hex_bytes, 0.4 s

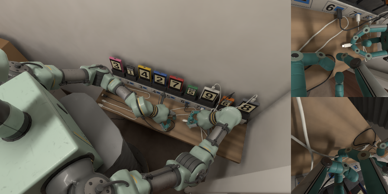R 186 874 321, -55 81 22, -75 -59 30, 12, tips 0 28 100, 7 0 140, -8 1 140. L 103 849 334, 68 73 6, 73 -68 7, 10, tips 0 0 147, 16 -10 108, -17 -10 109. Base. Camera 1705, -4 88 48, 100 5 0

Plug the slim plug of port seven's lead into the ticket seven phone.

7FC83A7AF800800800FFF800800800800800800800800800800800800800800800EDC800800800800800800800800800800800800
